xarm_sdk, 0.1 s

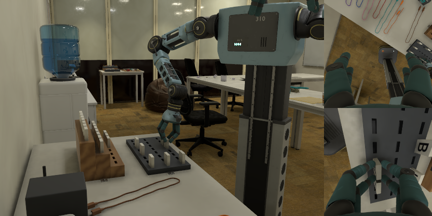R 233 -320 64, 19 -12 -97, 84 -50 22, 10, tips 19 -13 131, 19 14 132, -19 14 131, -19 -12 131. L 502 233 562, 0 0 -100, 0 -100 0, 112, tips 19 66 131, 19 -66 131, -19 -66 131, -19 66 131. Base. Camera 1219 461 468, -76 -62 -20, -64 77 1
right.set_servo_cartesian([232.7, -320.4, 64.0, 167.0, 0.3, 59.0])
right.set_gripper_position(76)
right.move_thumb(18.8, -12.6, 131.2)
right.move_index(18.6, 13.7, 132.0)
right.move_middle(-18.6, 13.9, 131.5)
right.move_ring(-18.6, -12.0, 131.5)
left.set_servo_cartesian([502.5, 233.0, 561.8, -180.0, 0.1, 0.0])
left.set_gripper_position(850)
left.move_thumb(18.6, 66.1, 131.0)
left.move_index(18.6, -66.1, 131.0)
left.move_middle(-18.6, -66.1, 131.0)
left.move_ring(-18.6, 66.1, 131.0)
base.move(0.0, 0.0, 0.0)

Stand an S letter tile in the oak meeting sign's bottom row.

right.set_servo_cartesian([232.8, -321.3, 68.5, 167.0, 0.4, 58.9])
right.set_gripper_position(0)
right.move_thumb(18.8, -2.3, 127.3)
right.move_index(18.6, -3.5, 124.5)
right.move_middle(-18.6, 0.0, 125.4)
right.move_ring(-18.6, -0.1, 125.3)
left.set_servo_cartesian([502.8, 232.6, 561.8, -180.0, 0.2, 0.0])
base.move(0.1, 0.0, 0.0)
